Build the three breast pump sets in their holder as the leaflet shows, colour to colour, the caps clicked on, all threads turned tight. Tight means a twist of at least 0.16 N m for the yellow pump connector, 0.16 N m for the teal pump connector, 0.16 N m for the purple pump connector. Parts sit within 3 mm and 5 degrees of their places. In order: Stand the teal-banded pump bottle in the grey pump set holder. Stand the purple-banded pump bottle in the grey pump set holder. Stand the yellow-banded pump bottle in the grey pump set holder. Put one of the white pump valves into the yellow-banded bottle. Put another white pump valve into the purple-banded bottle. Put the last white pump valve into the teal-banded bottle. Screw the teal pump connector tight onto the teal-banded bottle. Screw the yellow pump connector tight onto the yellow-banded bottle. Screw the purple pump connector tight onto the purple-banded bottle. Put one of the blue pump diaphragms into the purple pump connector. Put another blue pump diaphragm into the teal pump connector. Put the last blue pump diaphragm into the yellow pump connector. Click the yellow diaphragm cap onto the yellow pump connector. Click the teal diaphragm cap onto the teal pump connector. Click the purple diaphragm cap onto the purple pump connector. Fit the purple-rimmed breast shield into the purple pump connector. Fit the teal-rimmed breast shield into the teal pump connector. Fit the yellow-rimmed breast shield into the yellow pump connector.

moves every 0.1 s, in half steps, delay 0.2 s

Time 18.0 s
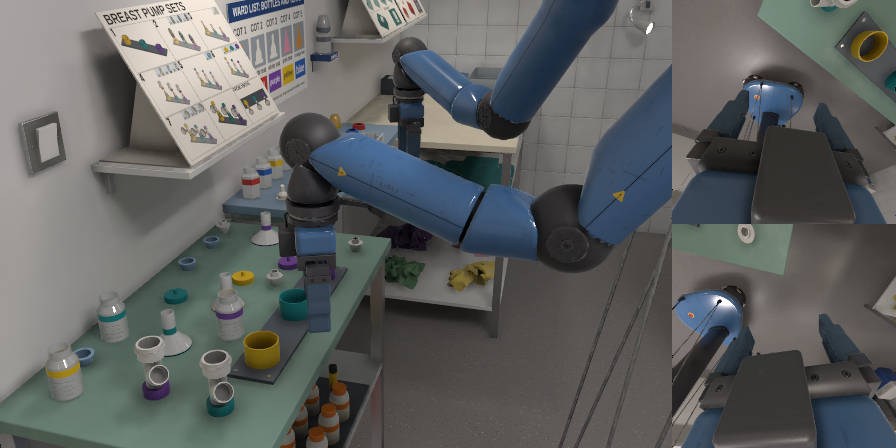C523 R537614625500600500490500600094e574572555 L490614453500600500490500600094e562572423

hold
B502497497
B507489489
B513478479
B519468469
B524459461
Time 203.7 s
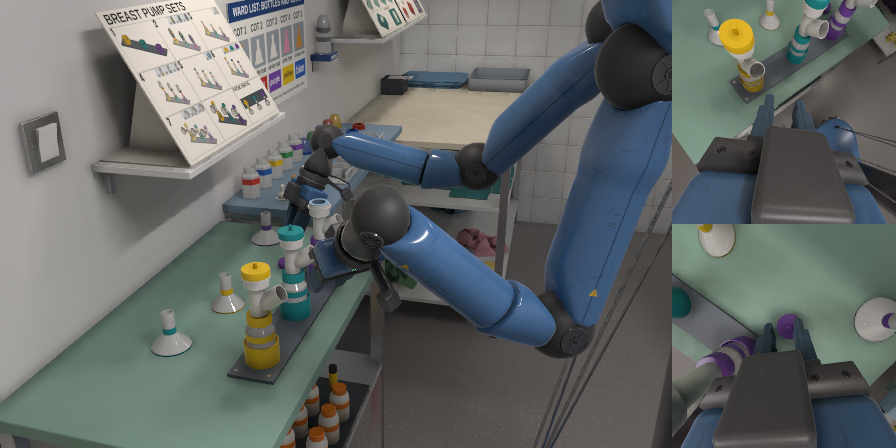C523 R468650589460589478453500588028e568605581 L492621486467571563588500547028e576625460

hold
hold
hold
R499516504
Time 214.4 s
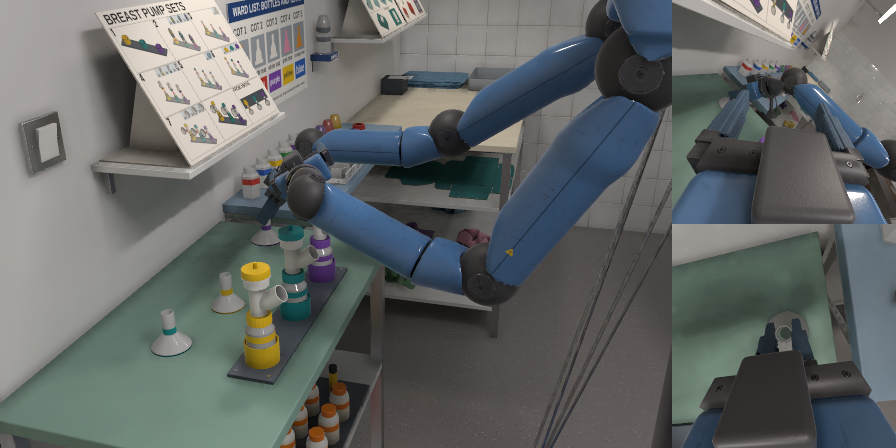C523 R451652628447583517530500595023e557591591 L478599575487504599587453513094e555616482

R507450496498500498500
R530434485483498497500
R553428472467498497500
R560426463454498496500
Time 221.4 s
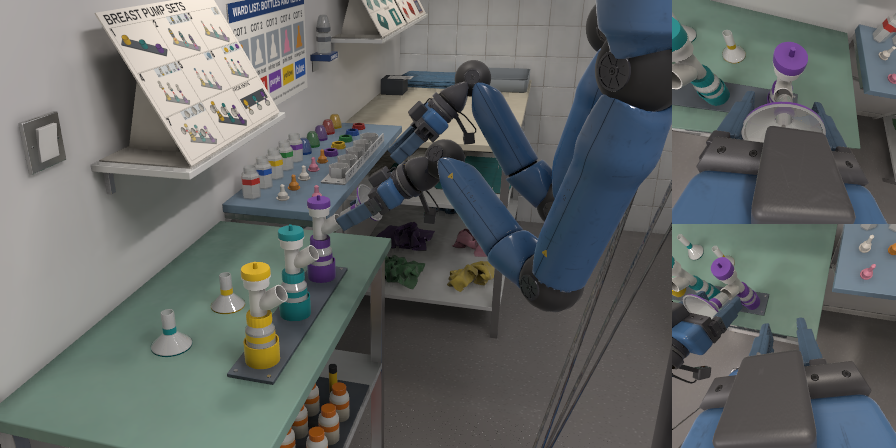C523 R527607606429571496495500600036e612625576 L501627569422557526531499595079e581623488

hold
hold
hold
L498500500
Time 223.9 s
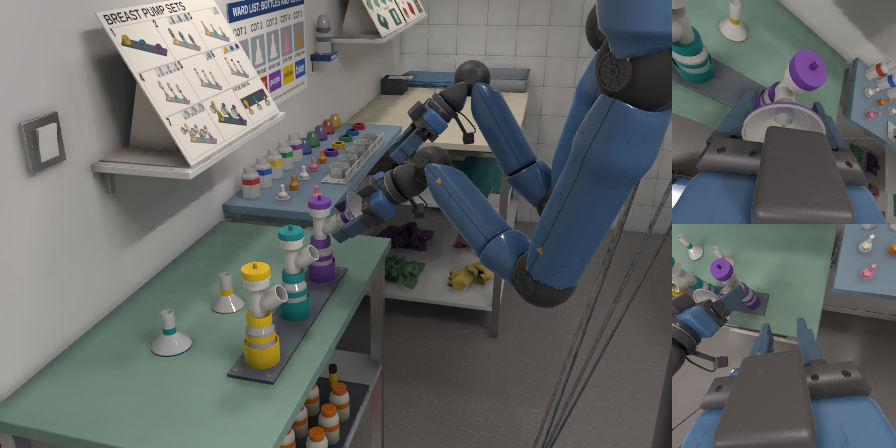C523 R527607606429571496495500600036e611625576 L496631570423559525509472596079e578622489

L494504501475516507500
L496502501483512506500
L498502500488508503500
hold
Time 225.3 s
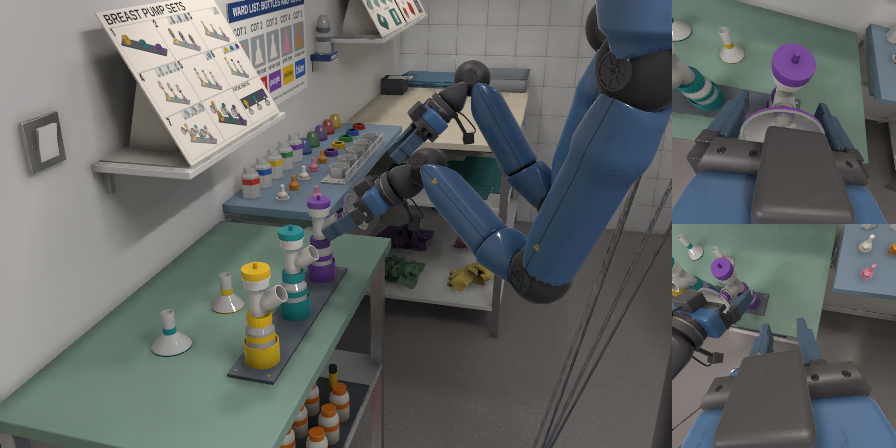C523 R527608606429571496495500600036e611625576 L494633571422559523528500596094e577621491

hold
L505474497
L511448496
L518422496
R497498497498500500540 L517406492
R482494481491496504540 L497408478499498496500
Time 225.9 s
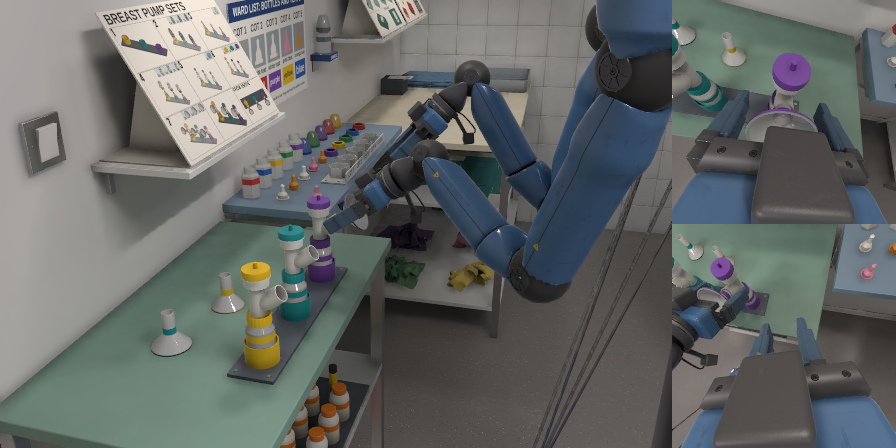C523 R527608606429571496495500600036e611625576 L495627570422559523528500596094e577621492

R463488461481492508540 L472424463498496492460
R442480441472488512540 L442458447498494490460
R429476425464484514537 L419492438497492488460
R423472418461484517500 L412510435499492486500
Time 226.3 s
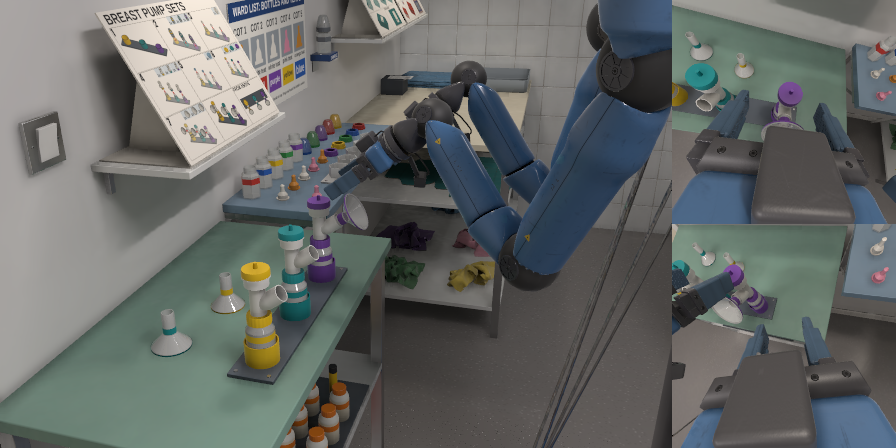C523 R523606602427568489492507599057e610625577 L495608566424561522527499596094e573618497

R423470416459484519500 L415518436499492484460
R425468418459482519500 L417524436497492486500
R426468420459482517500 L419528436497492486500
R424468420459484517500 L419530438497492486500
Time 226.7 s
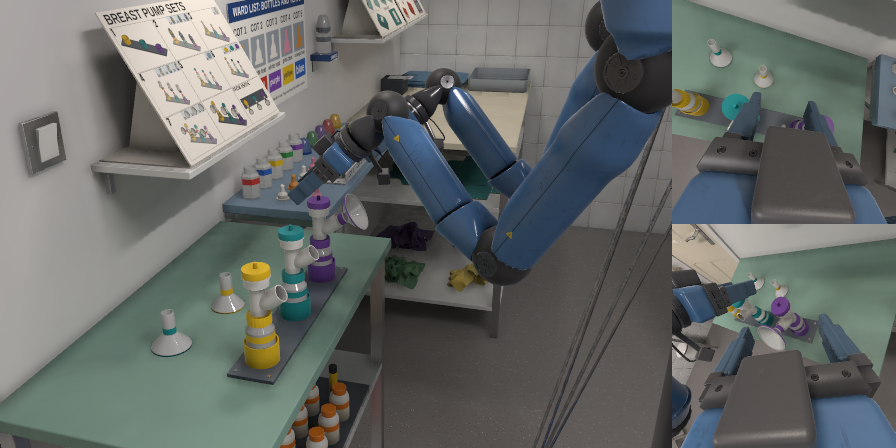C523 R506601584423551463478533592094e604624578 L476608552430569516521498598056e562615496

R424468420459484519500 L419534438499492486500
R426468422459484519500 L423536435499492486500
R428466423459484519500 L425536434497494486500
R432468429463484516500 L425540436497494486500
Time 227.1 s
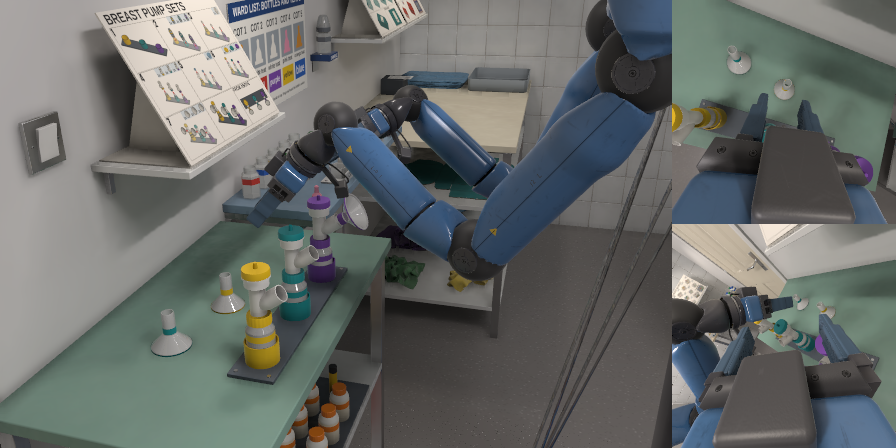C523 R489594567424526440461555574094e596621577 L457616538437577511515498599044e551611493

R437474436468486513500 L425544438497492486500
R453484451481494508500 L426548442497492486500
R471492467 L429552444499494488500
R486496484498500502500 L434554451499494488500
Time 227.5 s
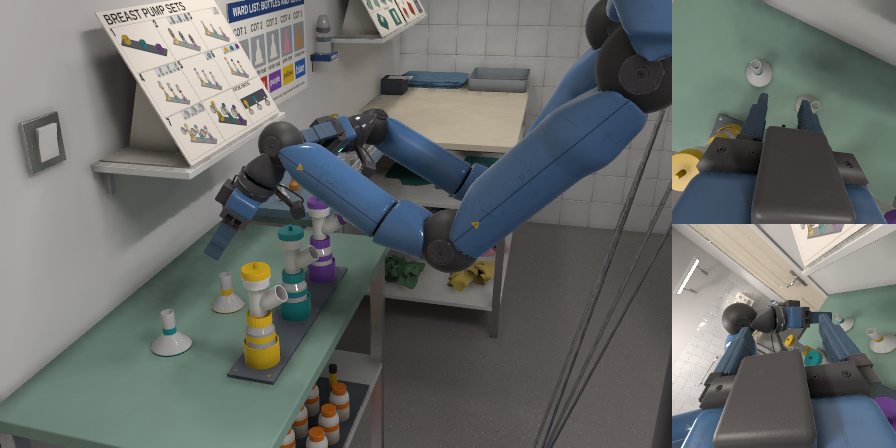C523 R473587551431498428445567551094e586618576 L440625524446584506509499600044e539604489

L444554459498494490500
L462546475
L481536490500500498500
L494518499500500500500
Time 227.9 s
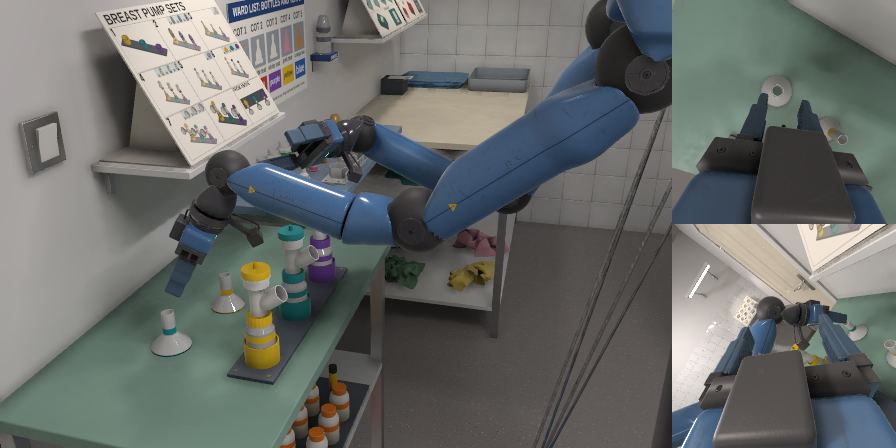C523 R469586547431495428444567548094e583616574 L425637513454589502504500600044e527594486

hold
hold
hold
hold
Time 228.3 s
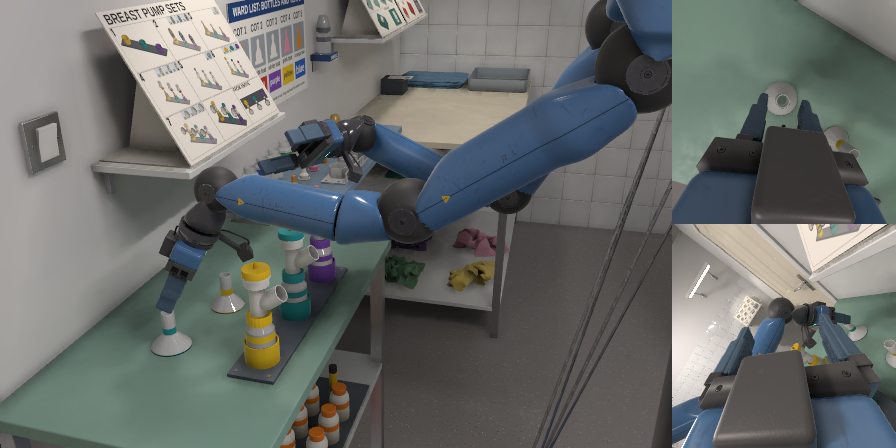C523 R469586547431495428444567548094e583616574 L422642512455589502504500600044e524591486

L498514500
L496526499
L494530499
L494530501500500500460
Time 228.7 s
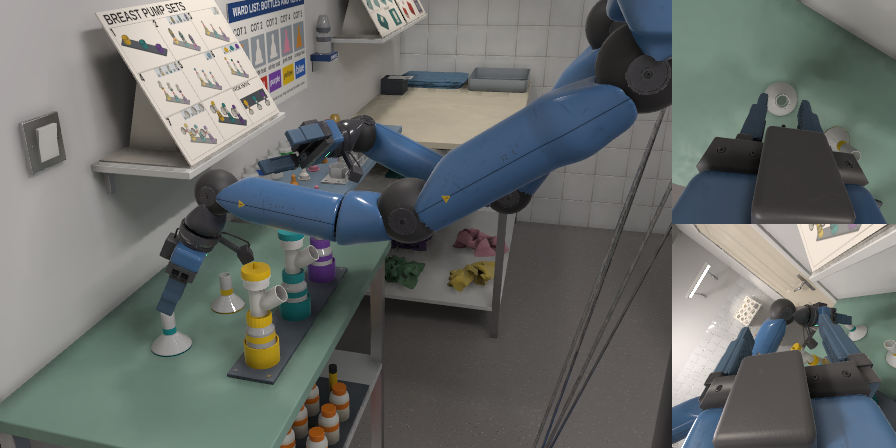C523 R469586547431495428444567548094e583616574 L422645512455589502504500600044e524591486

L496526501500500500460
L498520500500500500460
L500512498
L500502500500500500471
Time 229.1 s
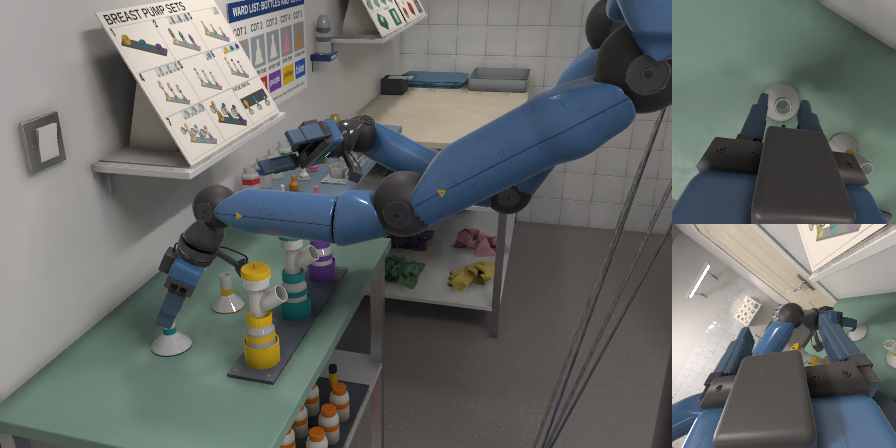C523 R469586547431495428444567548094e583616574 L420651512455589502504500600036e523588486

L500500500
hold
hold
hold
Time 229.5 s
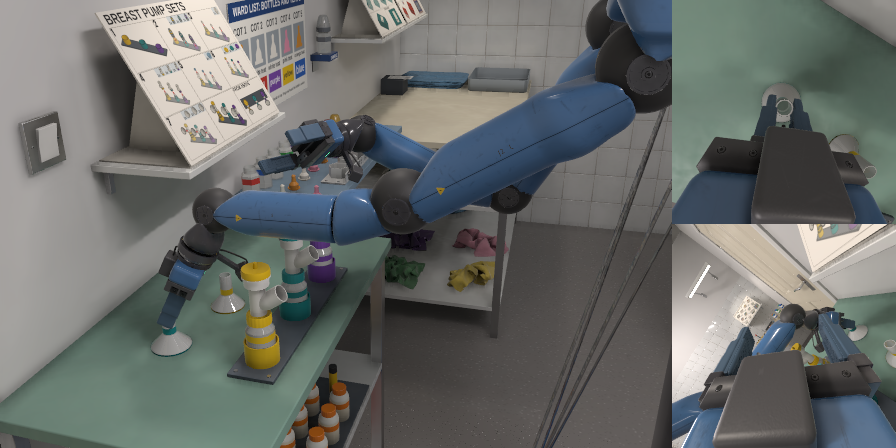C523 R469586547431495428444567548094e583616574 L420652512455589502504500600023e522587486

L500476500
L502452502502500498500
L514436507512502491500
L526430515525502482500
L534432523535504472500
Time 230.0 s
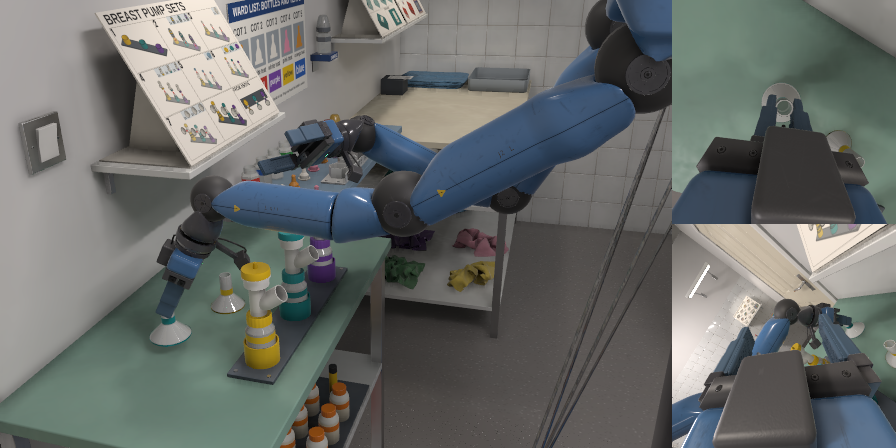C523 R469586547431495428444567548094e583616574 L421645512456590503504498600023e522588486

L539436528542506466500
L544430532545506464500
L544422534547506463500
L546420533547506463500
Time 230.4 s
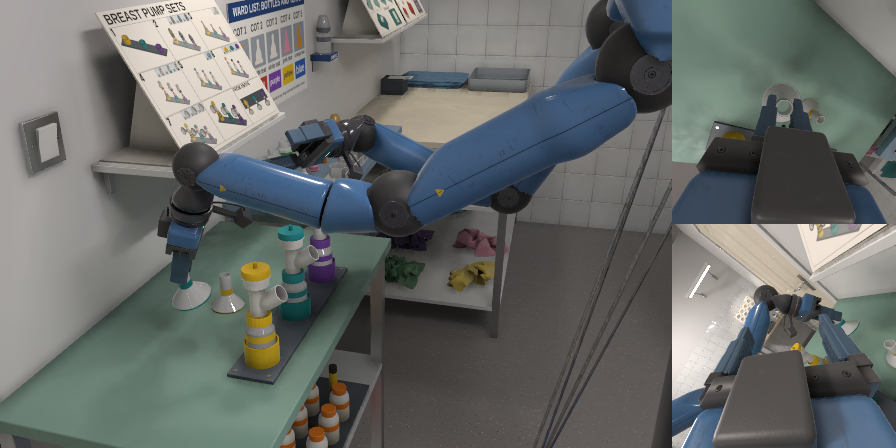C523 R469586547431495428444567548094e583616574 L429630518476593529503471595023e520587482

L547420531546506466500
L551414530546506466500
L556408531547506463500
L554414531547506463500
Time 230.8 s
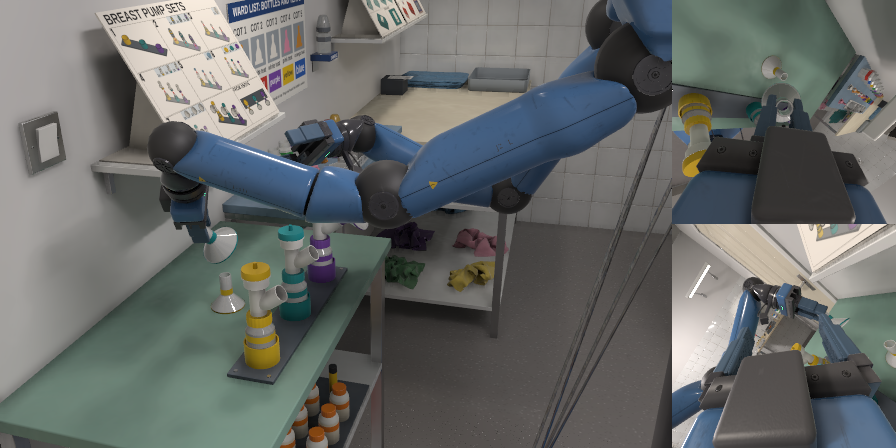C523 R469586547431495428444567548094e583616574 L439612525502580560495440580023e515581477

L549424530545506464500
L547434529544506466500
L543442528542504468500
L533456522533504474500
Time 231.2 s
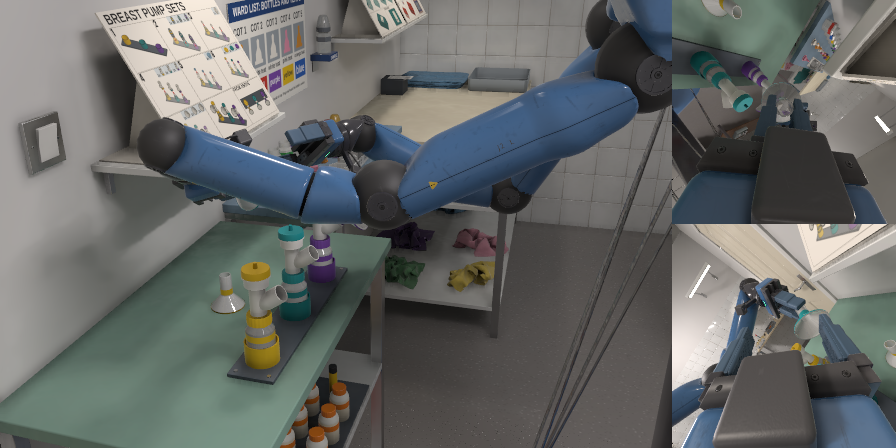C523 R469586547431495428444567548094e583616574 L450595531523552582479420557023e514580473

L522470516521504483500
L510486508510502492500
hold
hold
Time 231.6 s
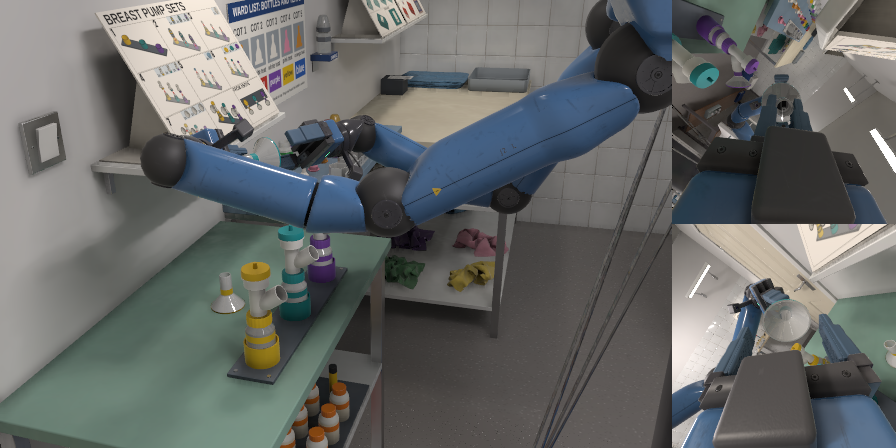C523 R469586547431495428444567548094e583616574 L457586535533529590466415540023e516582473

L502498500
L502498500
hold
hold
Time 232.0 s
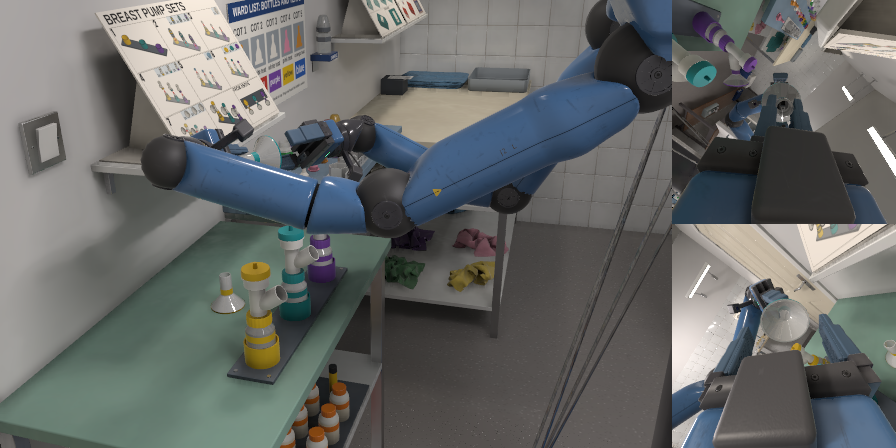C523 R469586547431495428444567548094e583616574 L457586535533529590466415539023e516583473

R489500488
R476502474
R469500468
R465500462
R465496462
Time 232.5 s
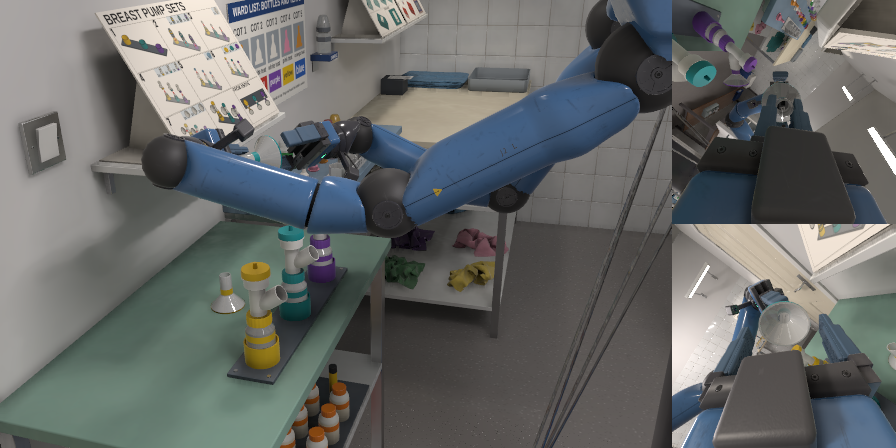C523 R466586544431494428444567548094e581615574 L457586535533529590466415540023e516583473

R467496462
R473496471
R484498481500500500474
R492498490
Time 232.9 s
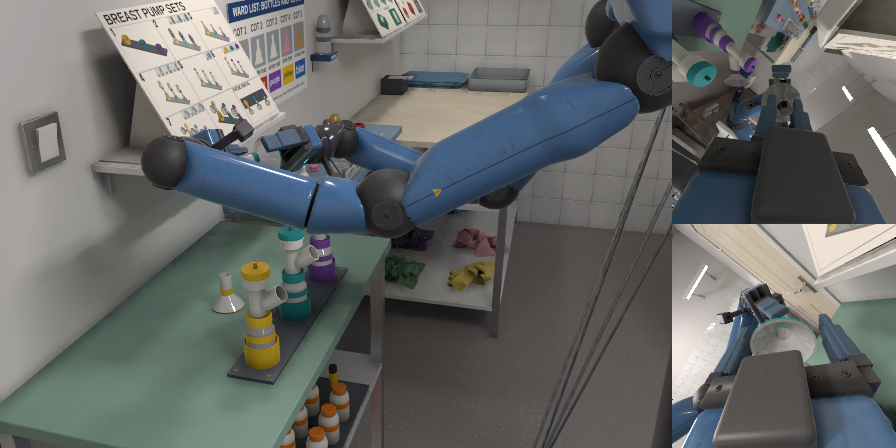C523 R458586536431494428444567548094e575612571 L457586535533529590466415540023e516583473

hold
R500500500
hold
hold
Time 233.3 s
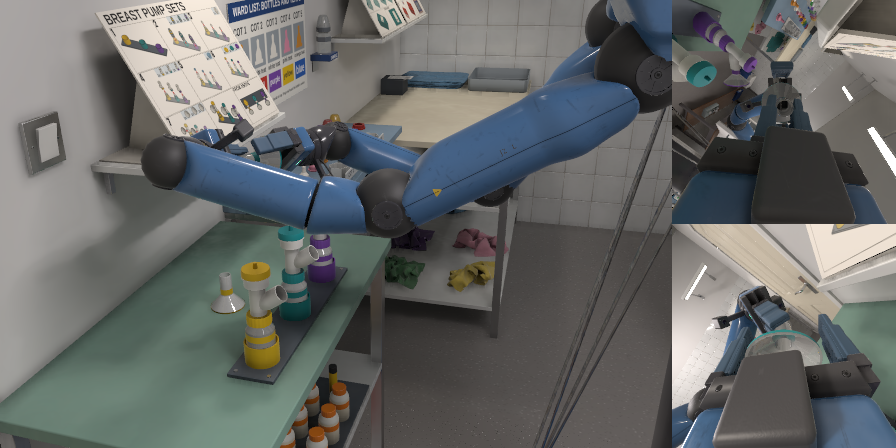C523 R456586533431494428444567548086e573610570 L457586535533529590466415540023e516583473

R500500500
hold
hold
L502498500502500500513
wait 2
L500498500500500500500
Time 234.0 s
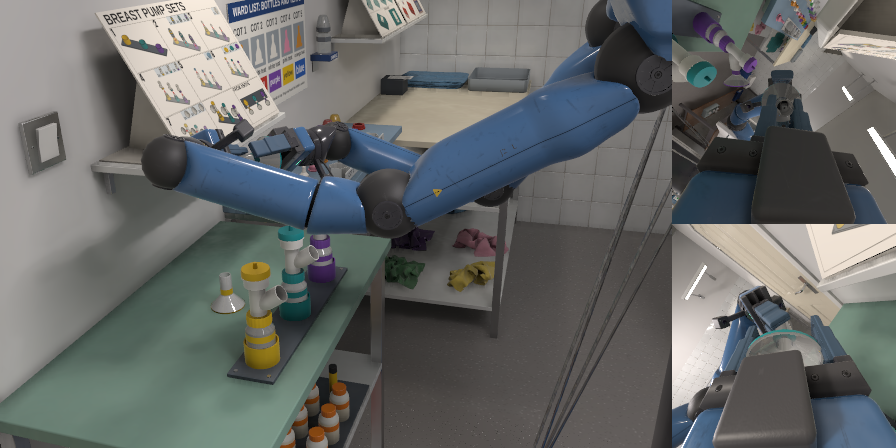C523 R456586533431495427444567548073e573610570 L457586535533528590466415539023e516583473

hold
hold
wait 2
R518500517 L486498483
R536506533502502500500 L476498462498500502500
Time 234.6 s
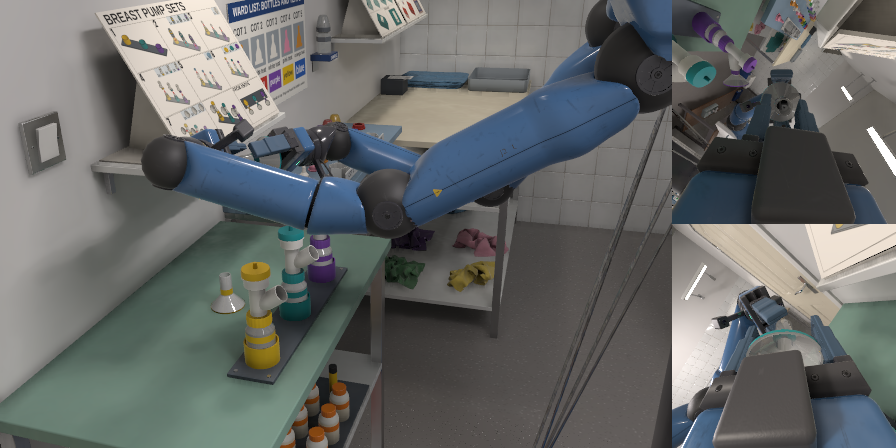C523 R455586533431495428444567548073e573610570 L457586535532528590466415539036e516583473

R549528530513512495500 L487504448494500520500
R558546520524522489500 L508512441490498541500
R558554504530528485500 L531518442487498552500
R554558493534530485500 L546520447483498555500
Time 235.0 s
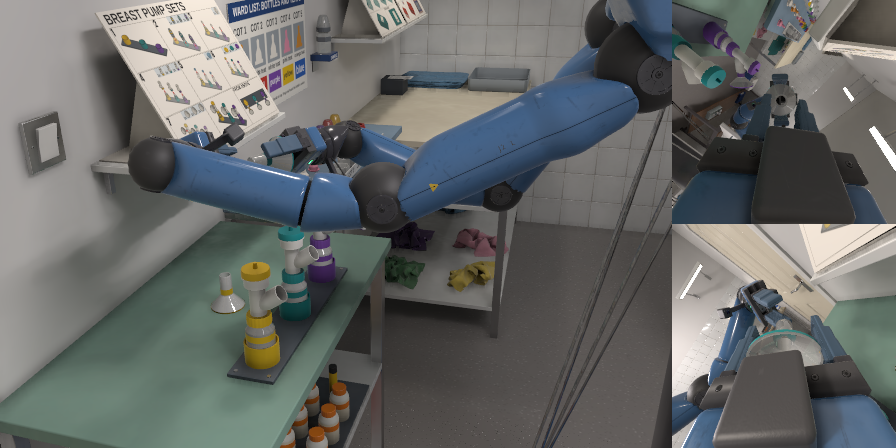C523 R462589539428499430447566554073e580615571 L453587528531532590471413541036e514580469

R547558488537534482500 L553522450480498558500
R541554489539536481500 L555524449476500560500
R542548485541536481500 L554526447474502561500
R550546477541536479500 L552524446472502559500
